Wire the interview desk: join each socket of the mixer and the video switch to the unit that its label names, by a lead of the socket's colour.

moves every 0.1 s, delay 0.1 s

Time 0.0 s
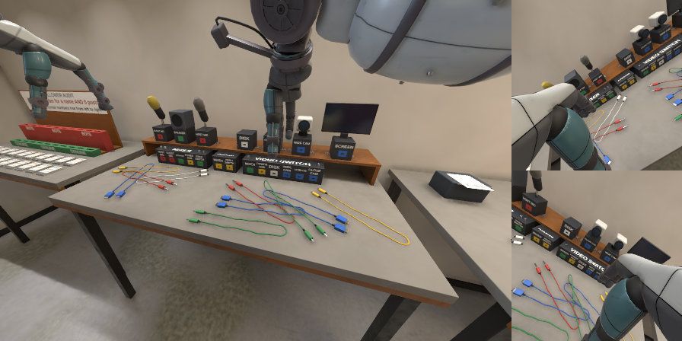C527 R516530350500600500530500596119t521486652i530630654m506630655e613497281 L385515366500600499471499404119t521514652i530370654m506370654e332527261 E517527

hold
R500497500e500507504 L500497500
R500490499e498517511 L500490499e499488497
R500481499e495520515 L500481498e499477494
R500474499501500500500e492517515 L500474498501500500500e499468492
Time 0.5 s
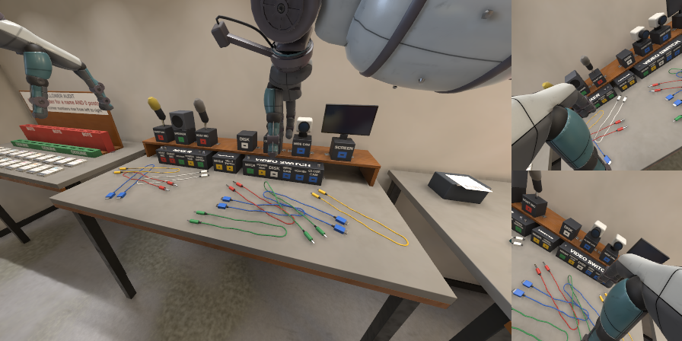C527 R516530350500600500530500596119t521486652i530630654m506630655e613502283 L385515366500600499471499404119t521514652i530370654m506370654e333527262 E517527

R500471499e489512514 L500470499e500462490
R499475499e490506510 L500474500e500466492
R500481500e491502507 L500480500e500472494
R500483501e492500506 L500483501e499476495
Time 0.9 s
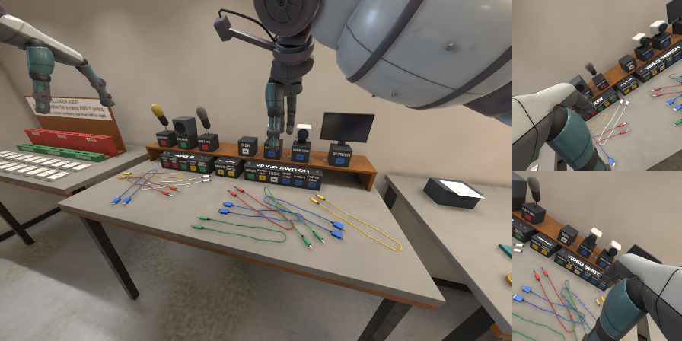C527 R517527352500600501530499595119t521486652i530630654m506630655e610515290 L385512368500600500471500404119t521514652i530370654m506370654e333521260 E517527

R500480502e490501506 L500480501e500472495
R500479501e489502507 L500480501e500472495
R500482500e488506508 L500481501500500500500e500473496
R500488501499500500500e492503505 L500487501e499479497
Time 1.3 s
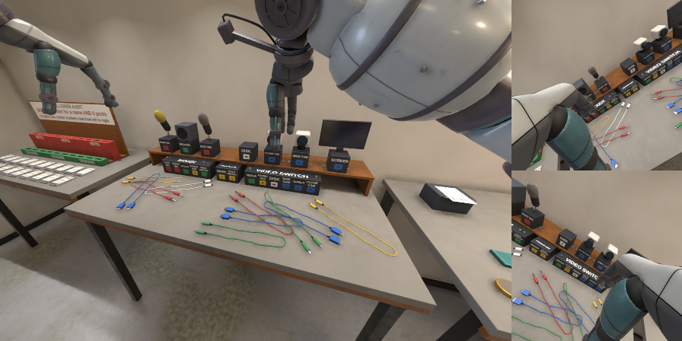C527 R517528354500600501530499595119t521486652i530630654m506630655e607525295 L386513371500600500471500404119t521514652i530370654m506370654e334519260 E517527

Re496502502
hold
L500501501
R500499500 L500499501500500500500
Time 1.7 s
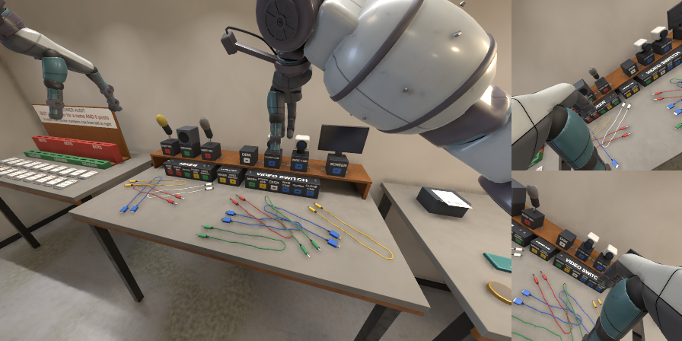C527 R518531356500600500530500596119t521486652i530630654m506630655e605531297 L387516372500600499471499404119t521514652i530370654m506370654e334519261 E517527

hold
hold
Lm500501500
L500499500i497500500m500518500
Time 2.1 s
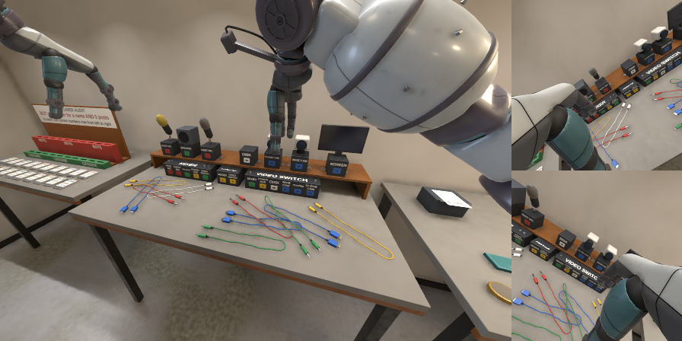C527 R518531356500600500530500596119t521486652i530630654m506630655e605531297 L387516372500600499471499404119t521514652i530370654m506370654e334518261 E517527

Li494500500m500549485
Li493500499m502567457
Li495500499m503554443
Lm503526455
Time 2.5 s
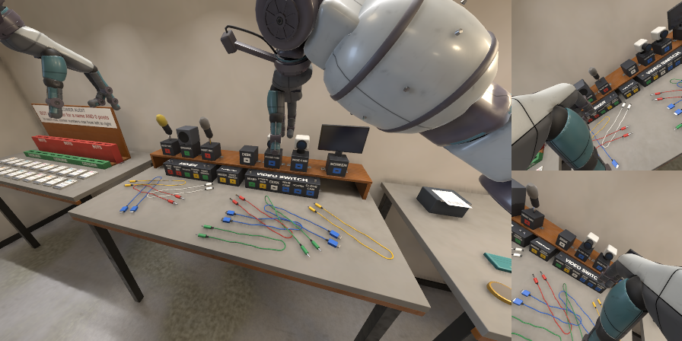C527 R518531356500600500530500596119t521486652i530630654m506630655e605531297 L387516372500600499471499404098t521514652i524371653m506420638e334518261 E517527

hold
Lm500501493
hold
hold
hold
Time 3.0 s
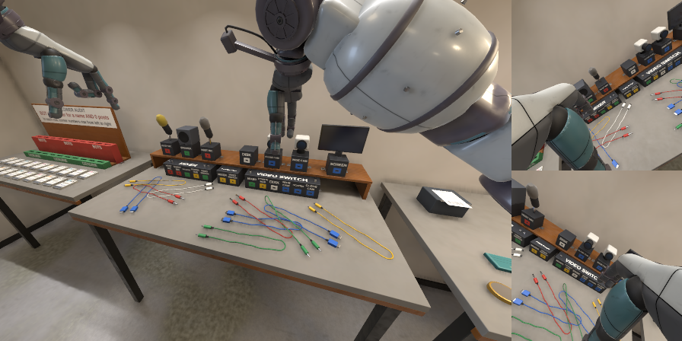C527 R518531356500600500530500596119t521486652i530630654m506630655e605531297 L387516372500600499471499404085t521514652i522371653m508445593e334518261 E517527

Ri499500500m500495500
Ri496500500m500471496
Ri494500499m501438475
Ri493500499m502437452
Rm502459448
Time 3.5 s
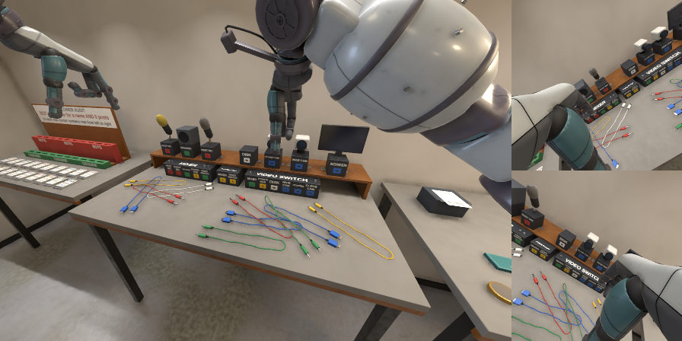C527 R518531356500600500530500596107t521486652i526629653m506598649e605531297 L387516372500600499471499404085t521514652i522371653m508445593e334518261 E517527

Rm502484467
Rm501495488
Rm501497493
Rm500499495
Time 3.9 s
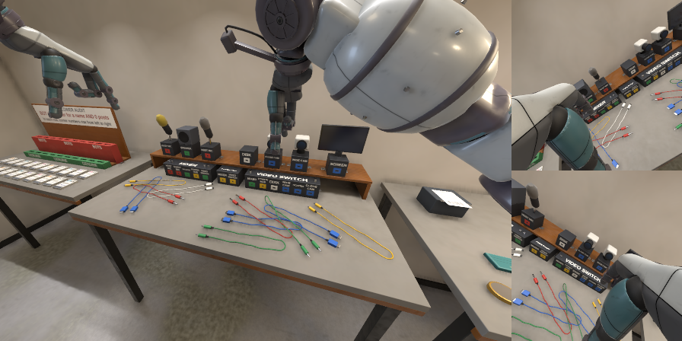C527 R518531356500600500530500596086t521486652i522630653m508555598e605531297 L387516372500600499471499404085t521514652i522371653m508445593e334518261 E517527

hold
R501501499t500501500i500492502 L500502499t500499500i499509502
R510506494501498499500t500505501i500488502e517494489 L502514498502504499500t500495501i499512502
R522513489503496499500t500508501i500486501e538487474 L506529496504508498500t500492501i500514501
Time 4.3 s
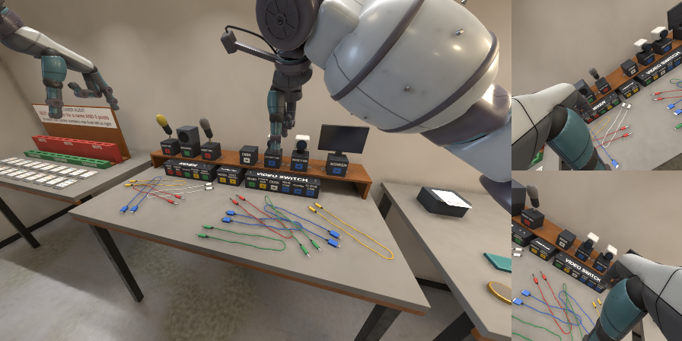C527 R518531355500600500529500596082t522487652i522625654m508554593e606531297 L387516372500600499471499404082t522513652i522376654m508445593e334519261 E517527

R531517485504494499500t500510501i500488500e550483463 L509539495505510498500t500490501i500512500e496547511
R533519483503494500500t500510500i500490500 L510540495505510498500t500490500i500510500e489474449
R535519481503493500500t500510500i500490499e547497461 L510543492507512498500t500490500i500510499
R539522479503493500500t500511500i500489494e546508458 L509563488508515496500t500489500i501511493e490456434
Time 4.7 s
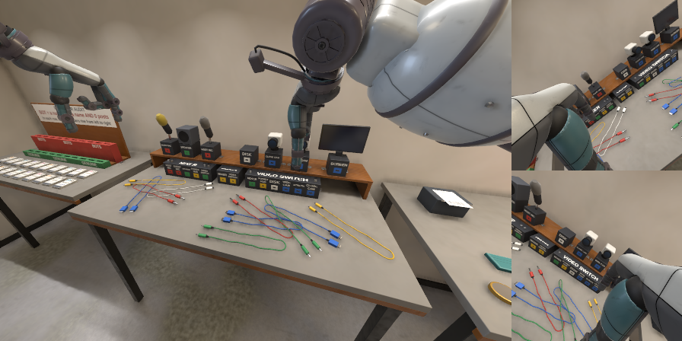C527 R530538350502600505522495597062t522499653i522609654m508554593e622527285 L391525371501600505461505408062t522501653i521391654m508445593e333533262 E517527

R541523478504492500500t500511500i501489488e546517454 L504579485509517493500t500489500i502511487
R539524479504492500500t500510497i502490484e545527453 L501585485510518490500t500490497i502510483
R540526480504492500500t501510491i503491487e542527449 L502590486510518489500t501490491i502509488
R541526479504492500500t502511483i502491492e538531447 L505584486510517490500t502489484i502509494
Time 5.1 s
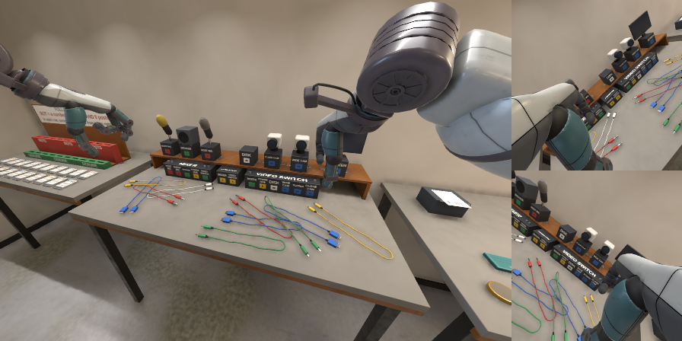C527 R545548342502599511511488599041t522513652i524594640m508554593e640533268 L394545369506599512445514418041t522487652i524407639m508445593e329521245 E517527

R541524479504492500500t502510483i502491497e535531444 L508569489508516491500t502490483i502509498
R542525479504492500500t501509489i501494500 L511557492506515493500t501491488i501506499
R542526480504493500500t500509495i500495500 L511552494505514494500t500491495i500504500
R541526479504493500500t500509499 L510553494505514494500t500491499
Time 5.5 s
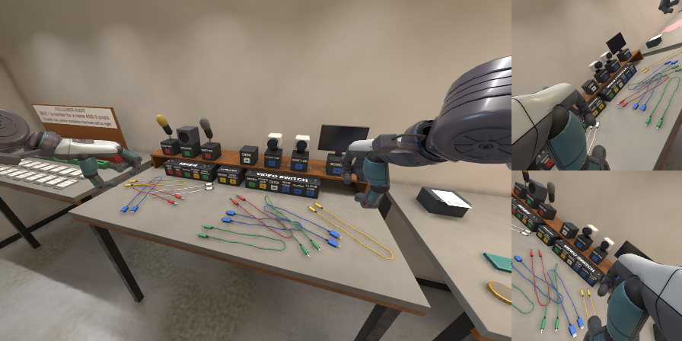C527 R562558334500598518500482598023t524525634i526584635m508554593e655545245 L398571365521596520431530434023t524474634i526416635m508445593e327525234 E517527

R541525478504492500500t500507499 L510553493505514494500t500496501i500501500
R541524478504492501500t501500499i501495499m500500499 L510553493504514494500t501497498i502508497m500500498
R541525479504492501500t500497500i500500501m500500499e515501418 L510552493504514494500t500501500i500501500m500501500
R541525479505492501500t500500501i500501500m501500500 L510552493504514493500t500498500i500499501
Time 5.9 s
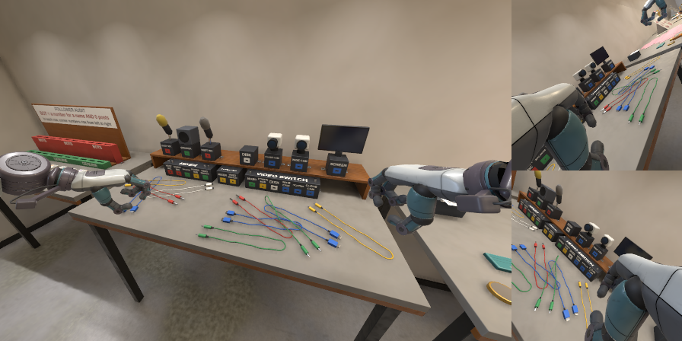C527 R578568325498597523489477597015t524532633i526580635m508554593e664551216 L403592362534592522423540450014t524468633i527421634m508445592e326533236 E517527

R542525479505492501500t500502499i500499499m501500500 L509549494503513493500m500500501
R542525479504492502500t500509497i501492496m500500497 L508543495502511494500t500498500
R542525479504492502500t500502500i500501500m499500500 L506531496502508496500
R542525479504492502500 L504517498
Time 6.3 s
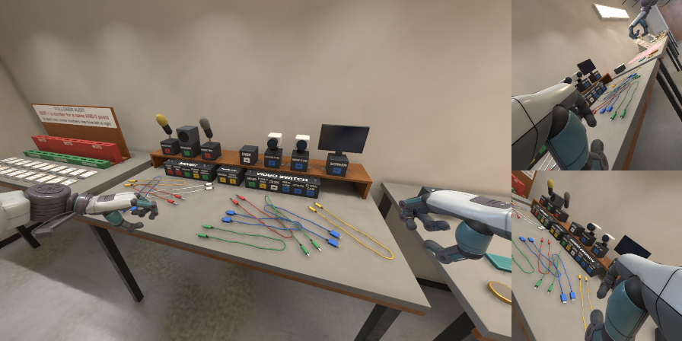C527 R595578317494596529478470593010t524536632i527577633m509554591e666548184 L407610360545587519420549465014t524466634i526418636m508446593e327540243 E517527

R541525478504492502500m500500502 L502505499500502500500
R541525478504492502500 L500500500
R541525480504493501500
R540524481504493501500e490490469
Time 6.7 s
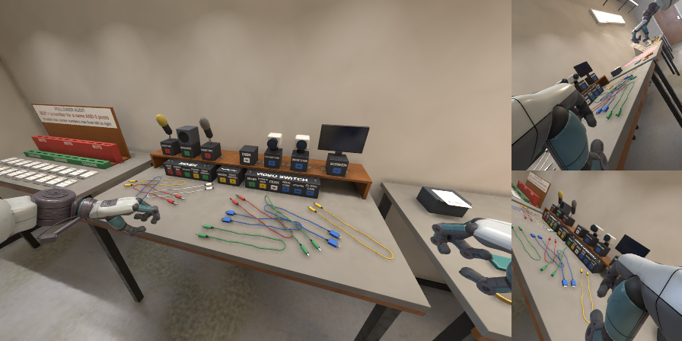C527 R611587308488593534469464588014t524534633i526582635m509554593e662541162 L408613359547586518420550468014t524466633i526418636m508446593e327541246 E517527

R538522482504493501500e492500474
R537521482504493502500e492504478
R537522481504493502500e493505481
R539528479503492502500
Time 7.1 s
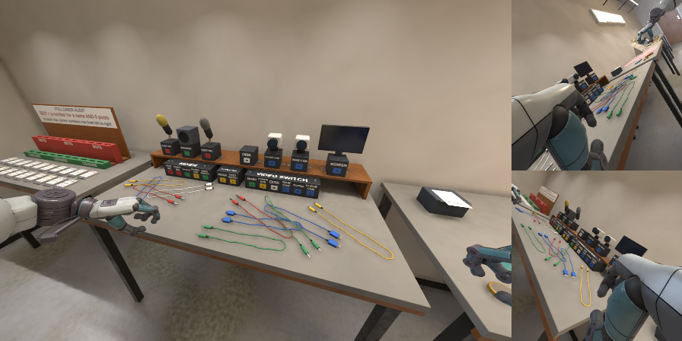C527 R626596301483591538462459583014t524534633i526582635m509554593e659538151 L408613359547587518420550468014t524466633i526418636m508446593e327540246 E517527

R539523480504492502500
R541525479503492502500
R541525479503492502500
R537523482503492502500
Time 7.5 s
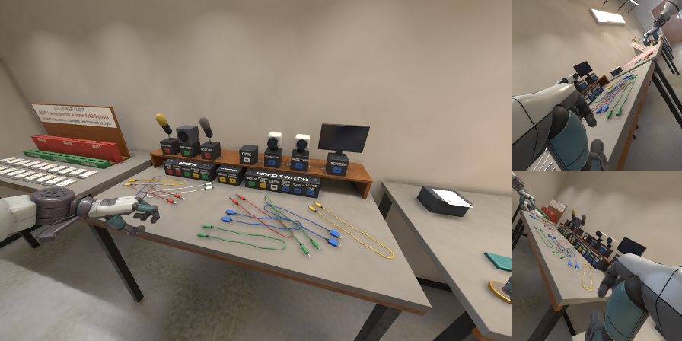C527 R641605292476588540455453576014t524534633i526582635m509554593e657541146 L408612359547587518420550468014t524466633i526418636m508446593e327541245 E517527

R531520485503493501500
R520513491
R508506496500498500500
R501501499
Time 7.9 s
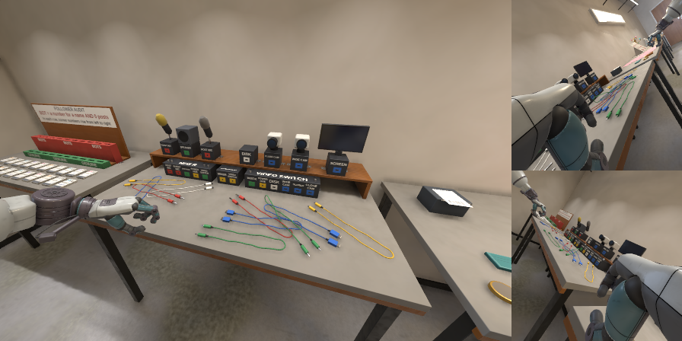C527 R652612287472586542450450570014t524534633i526582635m509554593e657543146 L408612359546587518420550468014t524466633i526418636m508446593e327541245 E517527

hold
hold
hold
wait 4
L501500500
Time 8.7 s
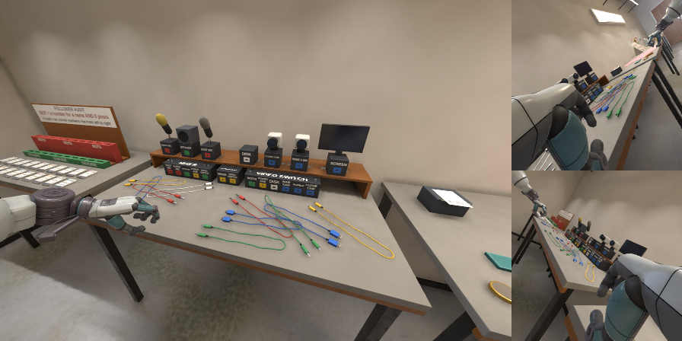C527 R652612287471587541450450570014t524534633i526582635m509554593e657543147 L408612359547587518420550468014t524466633i526418636m508446593e327541245 E517527

L503499501
L504499501
hold
hold
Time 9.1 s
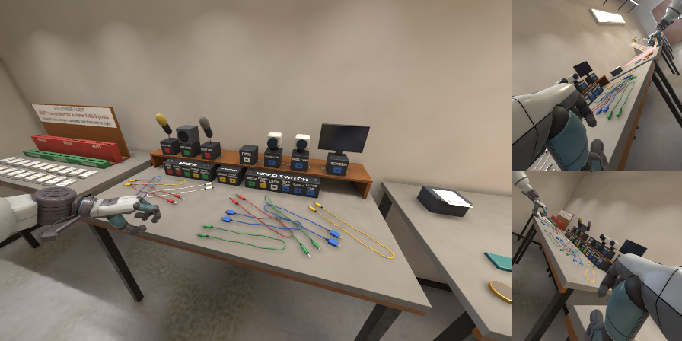C527 R652612287471587541450450570014t524534633i526582635m509554593e657543147 L409612360546587518420550468014t524466633i526418636m508446593e327541246 E517527

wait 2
B501502500
B503505500
B505509500
B507513500
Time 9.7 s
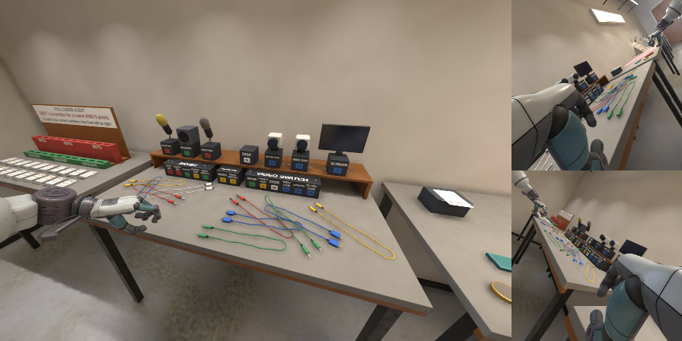C527 R652612287471587541450450570014t524534633i526582635m509554593e657543147 L409612360546587518420550468014t524466633i526418636m508446593e327541246 E517527

B509517500
B510521500
B512524500
B514527500
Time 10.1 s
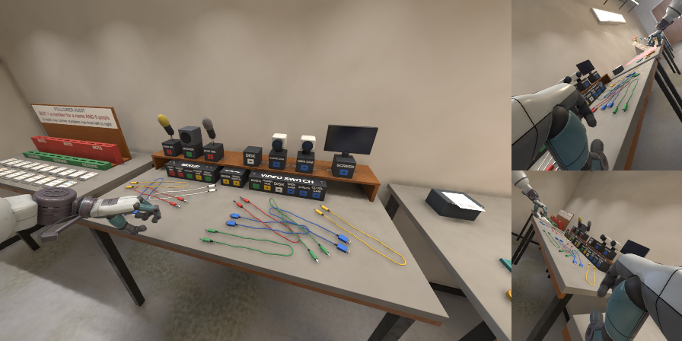C527 R652612287471587541450450570014t524534633i526582635m509554593e658543146 L409612360546587518420550468014t524466633i526418636m508446593e328541245 E517527

B515529500
B516532500
B518534500
B519537500
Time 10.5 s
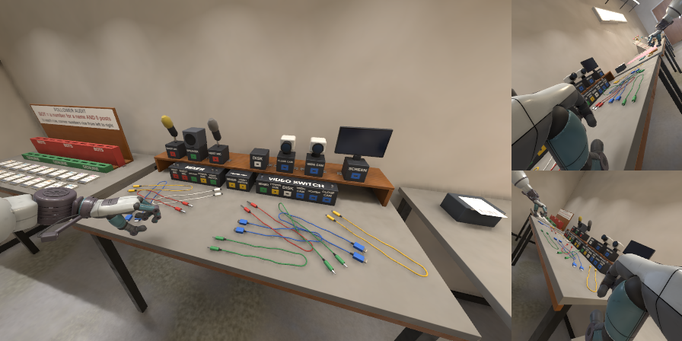C527 R652612287471587541450450570014t524534633i526582635m509554593e658543146 L409612360546587518420550468014t524466633i526418636m508446593e329541244 E517527

B520538500
B521540500
B522541501
B522542501
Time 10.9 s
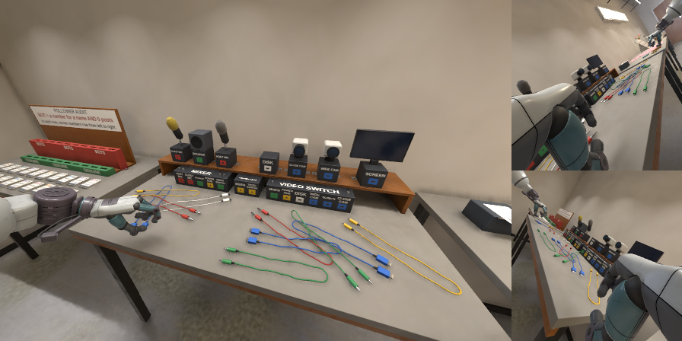C527 R652612287471587541450450570014t524534633i526582635m509554593e659543145 L409612360546587518420550468014t524466633i526418636m508446593e329541244 E517527

B522542500
B522543500
B522543500
B521542500
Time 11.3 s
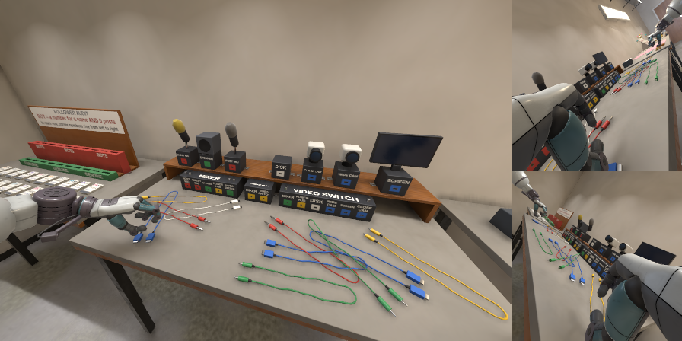C527 R652612287471587541450450570014t524534633i526582635m509554593e659543145 L409612360546587518420550468014t524466633i526418636m508446593e329541244 E517527

B521540500
B520539500
B520538500
R500500500 B519536500
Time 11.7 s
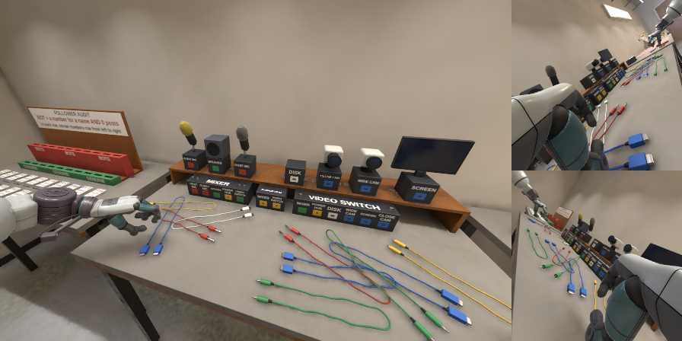C527 R652612287471587541450450570014t524534633i526582635m509554593e657543147 L409612359547587518420550468014t524466633i526418636m508446593e327541246 E517527

B518534500
B516531500
B515529500
B513526500
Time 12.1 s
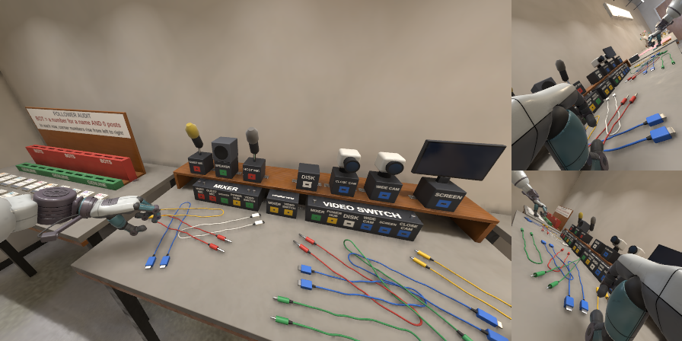C527 R652612287471587541450450570014t524534633i526582635m509554593e659543145 L409612359547587518420550468014t524466633i526418636m508446593e329541244 E517527

B511522500
B510519500
B508515501
B506512500
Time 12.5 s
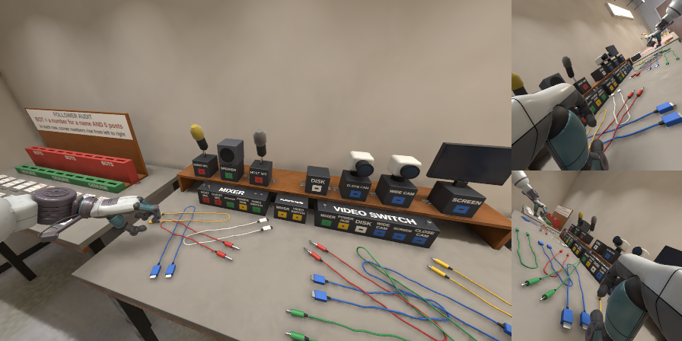C527 R652612287472587541450450570014t524534633i526582635m509554593e657543147 L409612359547587518420550468014t524466633i526418636m508446593e328541245 E517527

B504508500
hold
hold
hold
